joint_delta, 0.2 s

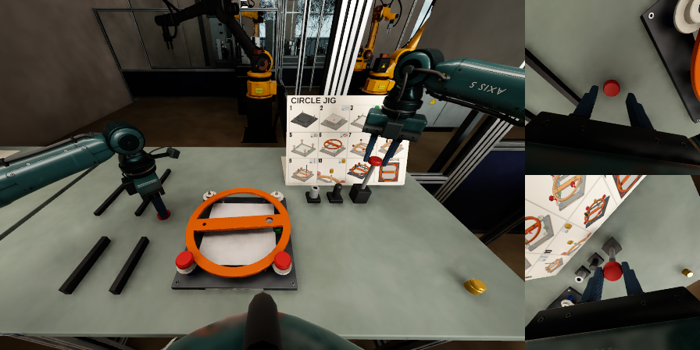R joints 112 49 -101 83 -77 98 -116, 512 -303 1010, 0 -1 -100, -51 -86 1, 33. L joints 80 59 -77 104 87 -96 -6, 450 289 892, -1 0 -100, -77 -63 1, 51. Torso joints 323. Base. Head 0 38. Camera 116 0 1264, 79 0 -61, 0 -100 0

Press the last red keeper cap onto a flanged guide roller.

R508453491532526478575467 L520502470498504516499500 T501 B500500500
